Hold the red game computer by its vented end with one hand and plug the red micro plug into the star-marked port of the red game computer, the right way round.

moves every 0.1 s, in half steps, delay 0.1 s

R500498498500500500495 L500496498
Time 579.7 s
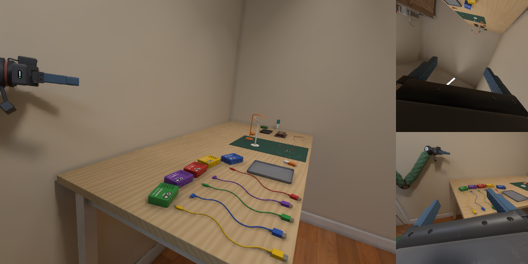C514 R570533298431507572568473568110e545599175 L417510403582507557442506582110e334594290

R499500506 L503496496500502498500
R499502520498502500495 L509494491501504496497
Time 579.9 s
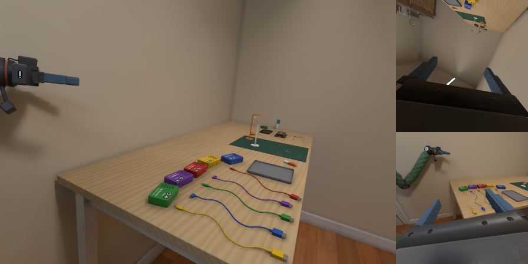C514 R570533298431507572568474568105e545599175 L417510403582507557443506582110e334594290

R500506546496506501500 L520490483505508493500
R498512577494508501495 L531484476506514487500
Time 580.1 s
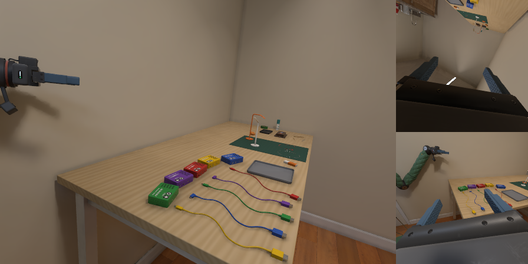C514 R570534301432508573569474568100e545598176 L418509402583505555444506583107e334595290

R497520603492510499500e505496572 L541482470504522481500
R498524621492512499496e503494586 L548480465503528477497
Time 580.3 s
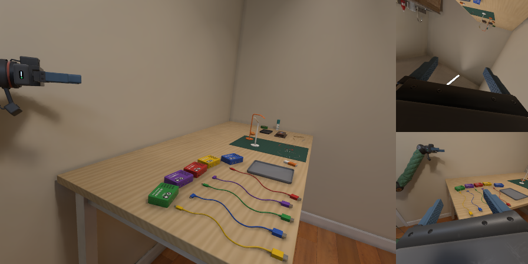C514 R570536315435510575572477566095e546598185 L423508398588497548453508588107e338596290

R497526630490514499500e503490588 L548478464501532474500
R495526634488516500495e502486591 L547476462496538470500
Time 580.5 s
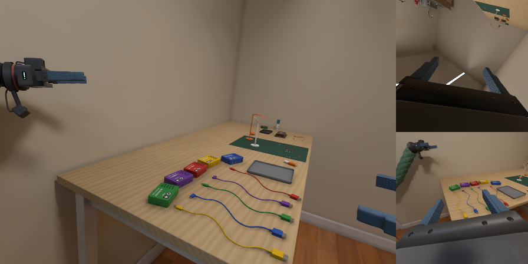C514 R569539329438513578575479563091e547597195 L429506395592488537464512593104e343598290

R497526630488516500500 L544478466489544465500
R497526630490516499495 L539480471483548460497e593518514
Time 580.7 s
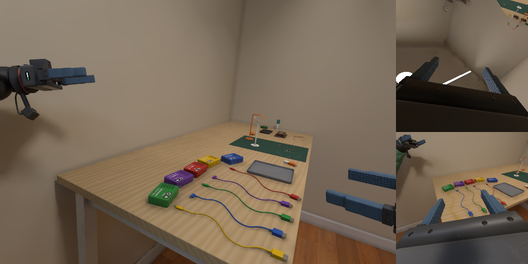C514 R569543344443517580578482560086e547595204 L434504391595477522482519596104e350600291

R498526623490516499500 L532482482476550459500e603516515
R499526615488516502495 L526484495472550457500e603510517
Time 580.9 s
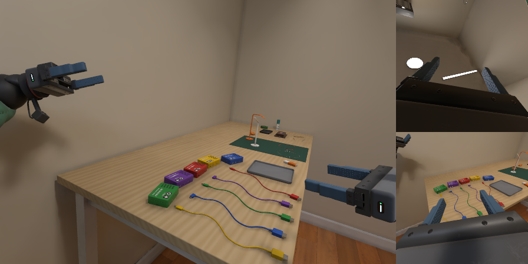C514 R568546359447520582581484556081e546593214 L438502389593463507505529596101e361602292

R500524605488516502500 L517488508468548456500e601506515
R499522597490516499496 L509492521464546456500e599504513
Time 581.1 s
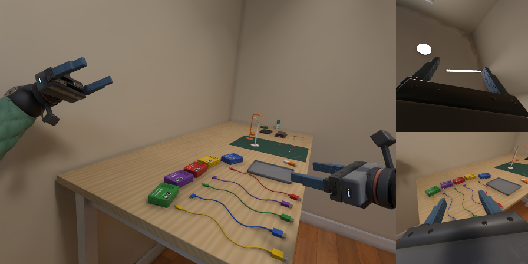C514 R568548368450522584583487553076e546592218 L439501390588452498522536591101e366602293

R498522593490516499500 L502494534460544455500e602502509
R499522587490514499495 L500498546456540453496e603498503
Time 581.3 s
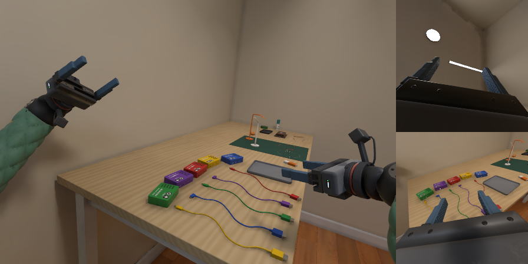C514 R568552381456527586587489548072e544588229 L440501395574433491549544576101e382603294

R499522583490514499500 L500502561452534454500e604496496
R500520579490514499495 L499508573448526454495
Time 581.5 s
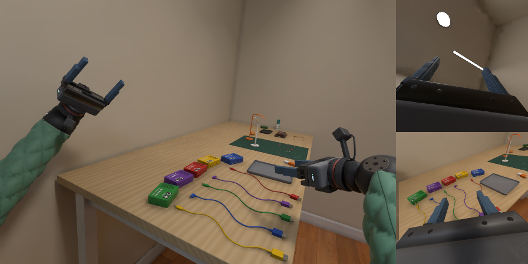C514 R568555391460530587589491545067e543585236 L440501402560420495566546559097e393603293

R501520572490514499500 L501514583444518455500
R501520568490514499495 L502520595440512455500
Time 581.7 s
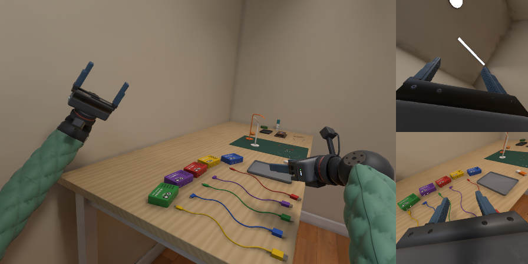C514 R568557399464533587591492541062e542583242 L439503411545411508578544545096e403603291

R499520567490514499500 L505526602436506460500
R500520564490514501495 L508534608433500464497
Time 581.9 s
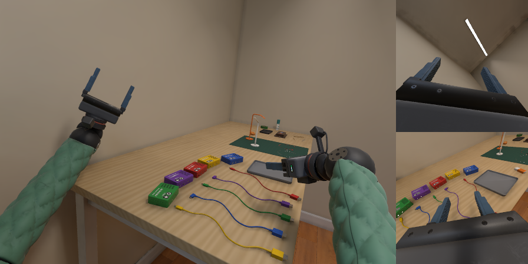C514 R568559405467536587592493538057e541581245 L440506419535409523584541535096e408602290

R502520560490514501500 L515540611430496471500
R502520558490514499496 L522548610428494477500
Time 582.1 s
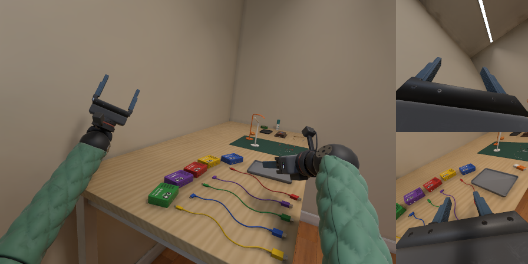C514 R568562414472540587595496532052e539577253 L441511435521417551590536522093e421599288

R499520557490514499500 L532556607425492484500
R501520554490514499495 L542566603422492490497
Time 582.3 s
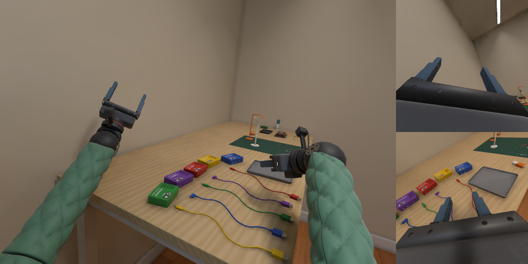C514 R568565421477543587596497528048e537573258 L445518447514432572593535514093e427597289

R500522548490514499500 L550574592423492496500
R500522546488516500495 L559584583421492500500
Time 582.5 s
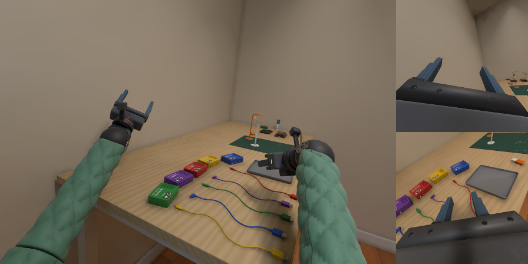C514 R568567426480546587597497524043e537572261 L449524456511449585593535509090e428596290

R500522544488516500500 L571590563422494504500
R503520538490516499495 L580596544424498506497
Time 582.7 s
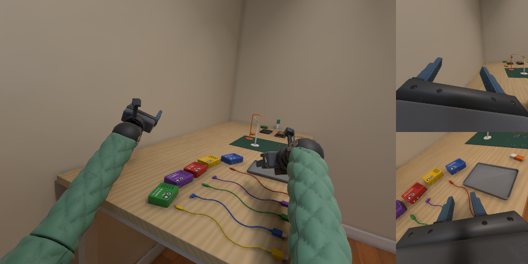C514 R568571432486551585599498517038e534567267 L459537466509482598593536498090e429593297

R502520534488516500500 L594600522422506506500
R504522528488514500496 L601600499424512504500
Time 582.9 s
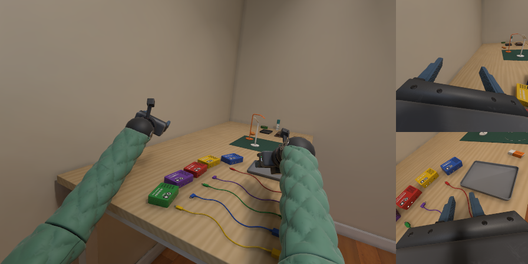C514 R568574437491555583599499511033e533564272 L469548470511511599593535486087e431590302

R501518524490514501500 L602594477430514501500
R500518518490514501495e498460534 L605584458435516496497
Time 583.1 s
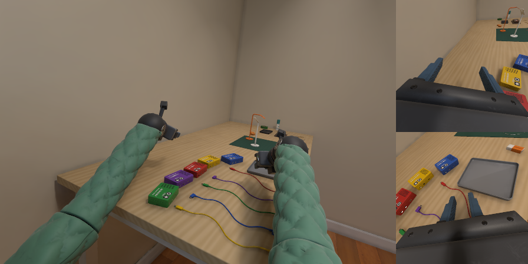C514 R568577440495558581600500506029e531561275 L480560468516537592591530473087e436586305

R502514512492512499500 L602576444439514494500
R505510505492510499500 L591566440447510493500
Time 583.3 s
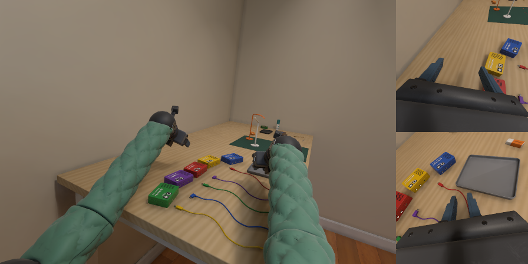C514 R568579442499561580600500502024e531559277 L492569462522556580590520462084e443582306

R501508504494508501500 L579552443457508492500
R500504502496506501500 L562538452464508491500e545466504
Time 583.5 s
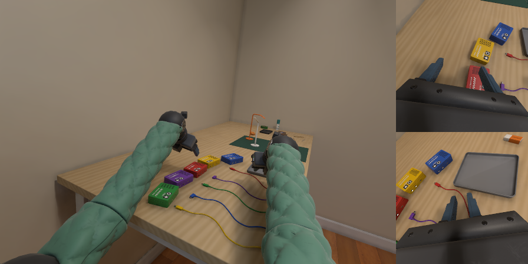C514 R569580442501562578600500499024e531558277 L499574457525566571590512458084e446581305

R500504500496504501500 L542524466475506493500e528474511
L529514476483502496500e506486517
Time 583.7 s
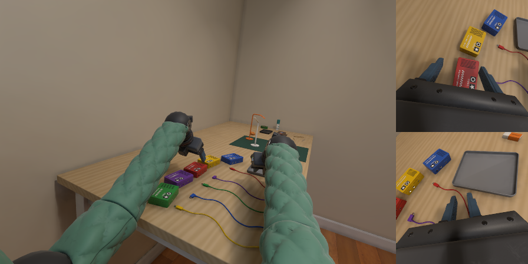C514 R569581443502564577600500497024e530557278 L506578453529573562589503454084e451578304

R498498498498502500500 L513506488e494494519
hold
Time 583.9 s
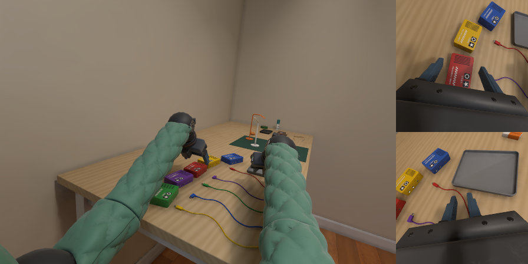C514 R569581443503564577600500496024e530556279 L508580451530575559589500454084e452577305

hold
L500494498500502500500
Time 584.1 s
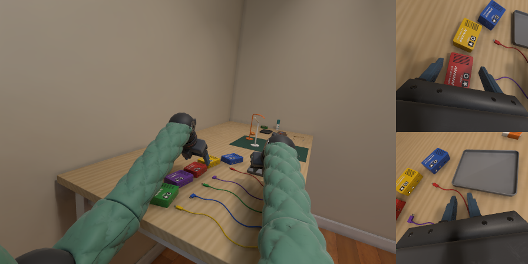C514 R569581443503565576600500496024e530556279 L508580451530575559589500454084e451577305

R501496496
hold
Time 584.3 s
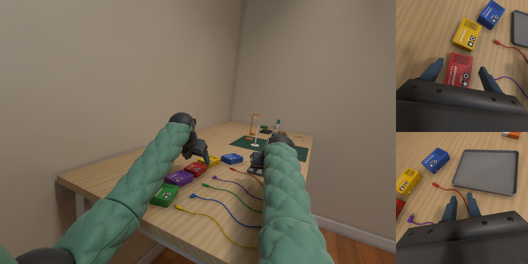C514 R569581443503565576600500496024e530556279 L508580451531575558588500453084e451577305

hold
hold
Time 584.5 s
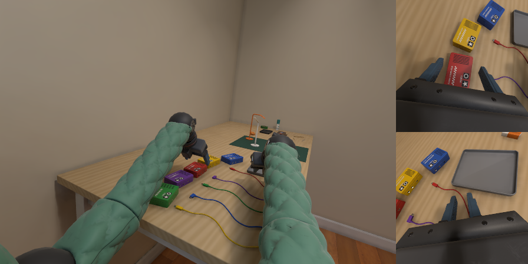C514 R569581443503565576600500496024e530556279 L508580451531575558588500453084e451577305

R497492494 L497494496
hold
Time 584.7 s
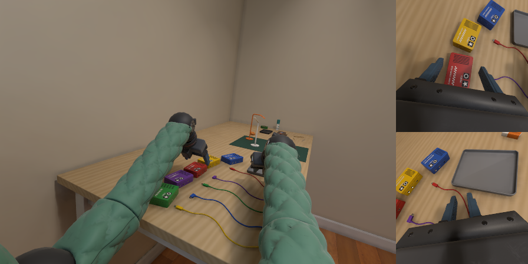C514 R569581443503565576600500496024e530556279 L508580451530575558588500453084e451577305

hold
hold
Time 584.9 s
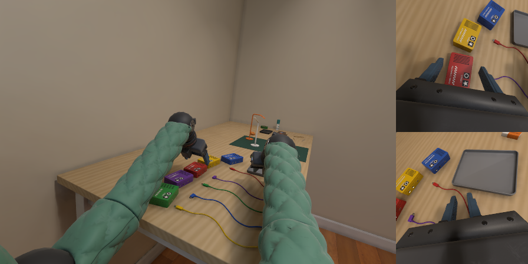C514 R569581442503565576600500496024e530557279 L508579451530575558588500453084e451578305

hold
hold
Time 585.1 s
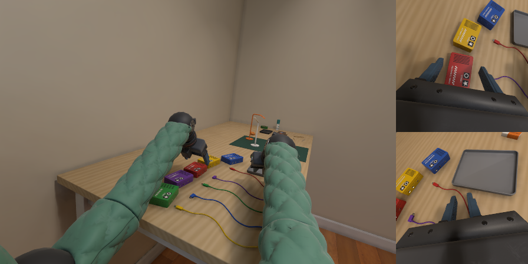C514 R569581442503565576600500496024e530557279 L508579451530575558588500453084e451577305

hold
R498504502 L503504504
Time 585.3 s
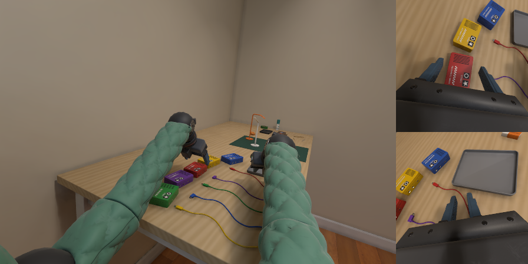C514 R569581442503565576600500496024e530557279 L508579451530575558588500453084e451577305

R499514506502500498500 L507516509500498498500
R500522512 L510524515
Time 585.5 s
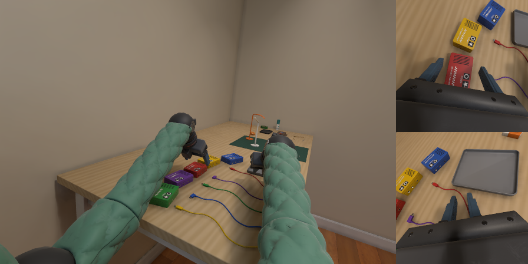C514 R569582443503564576600500496024e530556279 L509581452530575558588500453084e451577305

R500528514 L511528519
R500524512 L510526517
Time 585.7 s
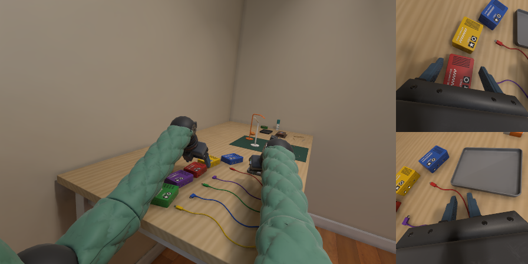C514 R569586446503564577600499496024e529554281 L510585455531575558589500454084e451576307

R499518506 L508522511
R498508502 L505510507
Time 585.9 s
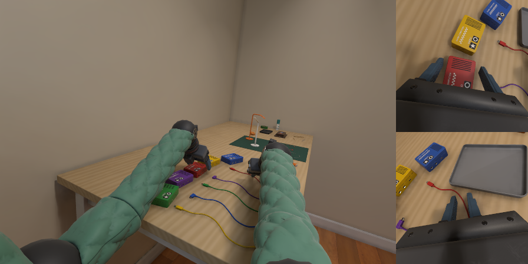C514 R569589447504564577600499496024e529552282 L511588456531575558589499454084e451576308

R498502500 L503502504
hold
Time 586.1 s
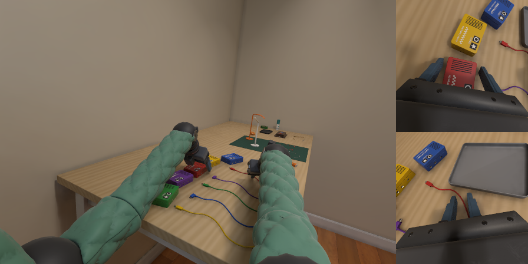C514 R569590447504564577600499496024e529552283 L511589457531575558589499454084e451576309

R499498496
R499498496500500500476 L500496498500500500460
